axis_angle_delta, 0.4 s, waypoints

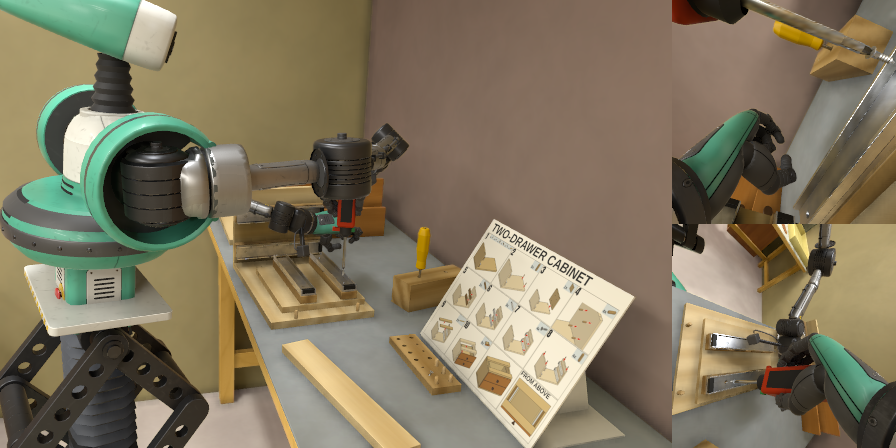R 547 93 238, 27 27 -92, -66 75 3, 35, tips 3 16 123, 22 63 124, 5 68 124, -12 72 122, -28 67 109. L 652 228 99, 60 33 -73, -78 42 -46, 10, tips 17 -29 106, 18 -65 108, 7 -44 74, -10 -40 66, -21 -39 60. Base. Camera -234 -1080 646, 52 80 -30, 85 -53 5

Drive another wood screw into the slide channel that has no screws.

right position: -0.1 0.0 -0.3; rotation: 0.39 -0.89 -0.24 0.3; gripper: 2.0; thumb: 0.7 4.8 -1.7; index: -0.1 -1.9 -0.8; middle: 0.0 -1.2 -0.4; ring: 0.0 -0.4 -0.1; little: 0.2 -0.3 0.0
left position: 0.0 -0.1 0.0; rotation: -0.53 0.02 -0.85 0.1; gripper: 1.0; thumb: 0.0 0.1 0.0; index: 0.0 0.0 0.0; middle: 0.0 0.0 0.0; ring: 0.0 0.0 0.0; little: 0.0 0.0 -0.1
base: 0.0 0.0 0.0
